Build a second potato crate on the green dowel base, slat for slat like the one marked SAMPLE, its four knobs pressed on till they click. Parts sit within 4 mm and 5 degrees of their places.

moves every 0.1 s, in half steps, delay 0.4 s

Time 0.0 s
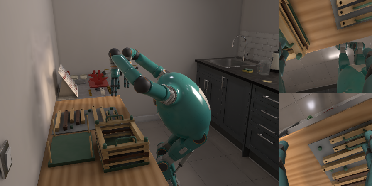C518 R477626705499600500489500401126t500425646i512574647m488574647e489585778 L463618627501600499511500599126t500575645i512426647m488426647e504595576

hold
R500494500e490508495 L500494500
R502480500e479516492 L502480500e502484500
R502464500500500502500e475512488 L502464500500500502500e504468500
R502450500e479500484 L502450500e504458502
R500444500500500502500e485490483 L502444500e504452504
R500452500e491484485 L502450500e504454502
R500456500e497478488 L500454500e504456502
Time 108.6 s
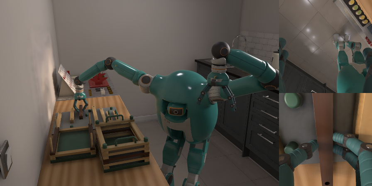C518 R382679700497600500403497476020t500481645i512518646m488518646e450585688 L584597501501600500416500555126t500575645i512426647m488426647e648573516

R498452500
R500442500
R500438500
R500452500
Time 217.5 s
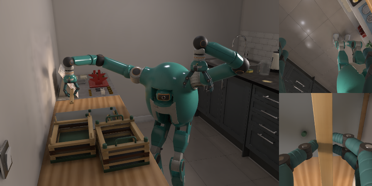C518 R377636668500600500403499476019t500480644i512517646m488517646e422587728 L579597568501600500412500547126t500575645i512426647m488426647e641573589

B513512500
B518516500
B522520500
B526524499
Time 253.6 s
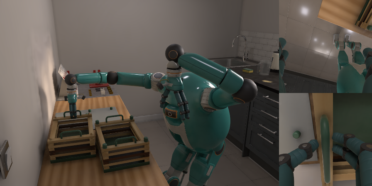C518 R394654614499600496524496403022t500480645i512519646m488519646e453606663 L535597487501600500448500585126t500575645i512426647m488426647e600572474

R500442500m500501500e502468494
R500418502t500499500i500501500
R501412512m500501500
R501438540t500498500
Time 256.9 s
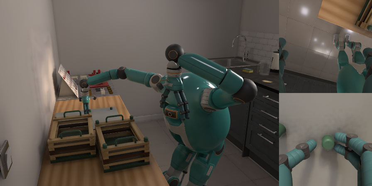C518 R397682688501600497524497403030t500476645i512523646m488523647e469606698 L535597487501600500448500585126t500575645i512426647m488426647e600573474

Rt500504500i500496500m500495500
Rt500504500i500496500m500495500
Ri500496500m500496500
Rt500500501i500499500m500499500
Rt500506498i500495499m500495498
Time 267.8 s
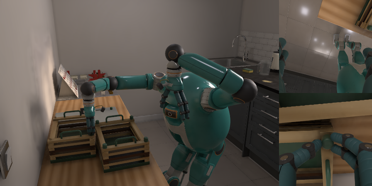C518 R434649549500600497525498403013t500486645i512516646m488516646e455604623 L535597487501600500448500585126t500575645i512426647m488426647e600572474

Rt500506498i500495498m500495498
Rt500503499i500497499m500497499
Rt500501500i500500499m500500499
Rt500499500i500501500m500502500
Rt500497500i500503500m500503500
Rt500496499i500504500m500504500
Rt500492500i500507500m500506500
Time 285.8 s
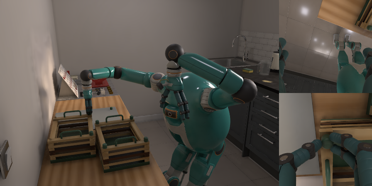C518 R417649620501600497525497403013t500485645i512515647m488516647e460601683 L535597487501600500448500585126t500575645i512426647m488426647e600573474

Rt500494501m500505500
hold
Rt500497500
hold
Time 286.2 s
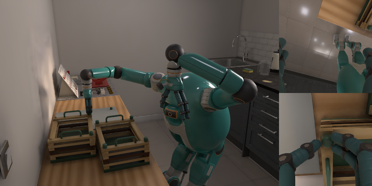C518 R417648620500600497525497403018t500483644i512518646m488518646e460601683 L535597487501600500448500585126t500575645i512426647m488426647e600573474

R502486504
R505458514
R509450539
R517466570
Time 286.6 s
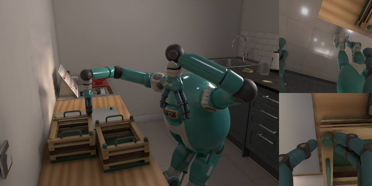C518 R417649620501600497525497403029t500477645i512523647m488523646e460601683 L535597487501600500448500585126t500575645i512426647m488426647e600573474

R523492592
R524512598
R525524596
R525530594
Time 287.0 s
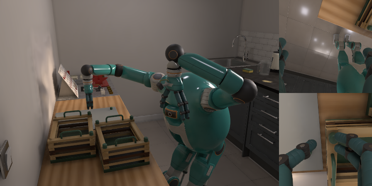C518 R418641626500600497525497403030t500476645i512523647m488523646e462598685 L535597487501600500448500585126t500575645i512426647m488426647e600573474

R525532594
R523530594500500498500
R523530594
R523532594e558470525
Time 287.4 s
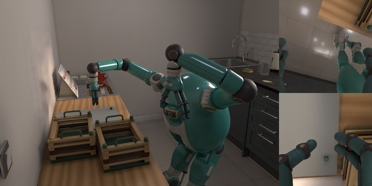C518 R423644648500600497525497403030t500476645i512523647m488523646e475591701 L535597487501600500448500585126t500575645i512426647m488426647e600573474

R523532594
R523530592
R523530594
R523530594
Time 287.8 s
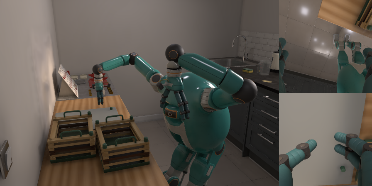C518 R428651668501600497525497403030t500476645i512523647m488523646e489581709 L535597487501600500448500585126t500575645i512426647m488426647e600573474

R523530594
R523532592
R521532588500502500500
R520530582
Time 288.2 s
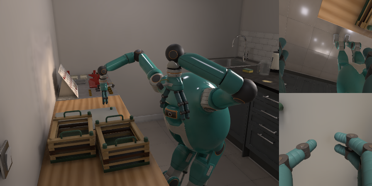C518 R433658689501600497525497403030t500476645i512523647m488523646e500576712 L535597487500600500448500585126t500575645i512426647m488426647e600573474

R518532572
R515534561
R509528541
R503514518
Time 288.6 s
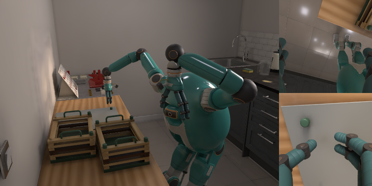C518 R438665709501600497524497403030t500476645i512523647m488523646e505574714 L535597487501600500448500585126t500575645i512426647m488426647e600573474

hold
hold
hold
hold
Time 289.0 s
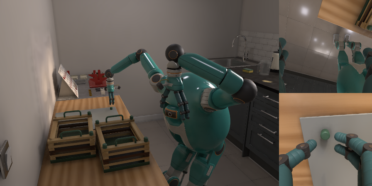C518 R440671720501600497525497403030t500476645i512523647m488523646e506576715 L535597487501600500448500585126t500575645i512426647m488426647e600573474

R498526500500500502500
R496552502500498502500
R496552502
R498538500
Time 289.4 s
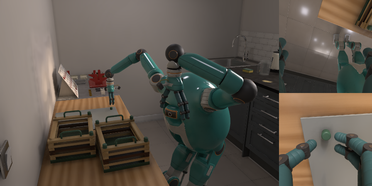C518 R440671720501600497525497403030t500476645i512523647m488523646e505576715 L535597487501600500448500585126t500575645i512426647m488426647e600573474

R500520500
hold
hold
R500500500
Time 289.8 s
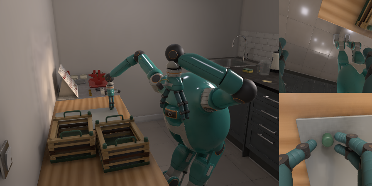C518 R440680721500600497526497403030t500476645i512523647m488523646e502578714 L535597487501600500448500585126t500575645i512426647m488426647e600573474

Rt500504500i500496500m500496500
R500498500i500495500m500495500
R500496500t500504500i500495500
R500496500t500504500i500495500m500495500
Rt500504500i500495500m500495500
Rt500501500i500499500m500499500
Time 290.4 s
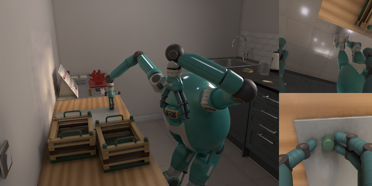C518 R440682721500600497526498403029t500477645i512523647m488523646e500579714 L535597487501600500448500585126t500575645i512426647m488426647e600573474

Rt500506498i500495498m500495498
Rt500512495i500491496m500491496
R500498500t500516494i500488496m500488496
R500484500t500514494i500489496m500489496
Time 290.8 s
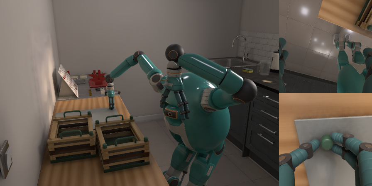C518 R440681721500600497526498403017t500482645i512517647m488517647e501579714 L535597487501600500448500585126t500575645i512426647m488426647e600573474

R500464500i500489496m500489496
R500446500
R500438500t500512495
R500458500t500511495i500490496m500490496
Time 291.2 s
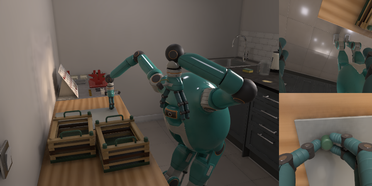C518 R440681721500600497526498403012t500485644i512514646m488515646e501579714 L535597487501600500448500585126t500575645i512426647m488426647e600573474

R500486500500500500500t500511496i500490497m500490497
hold
R500500500
R500496500t500510496i500491497m500491497
